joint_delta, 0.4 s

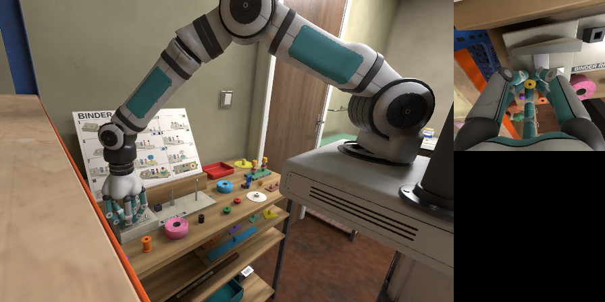R joints -41 57 82 0 42 -165, 523 406 63, 0 0 -100, -90 -43 0, 18, tips 0 -16 147, 16 -5 147, 10 14 147, -11 13 146, -15 -5 147. Torso joints 784. Base. Camera -32 563 458, 68 -66 -31, -68 -73 7

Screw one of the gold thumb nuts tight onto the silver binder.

R501499502501500881485t500509495i485504491m491488492r509489492l515505491 B500500500
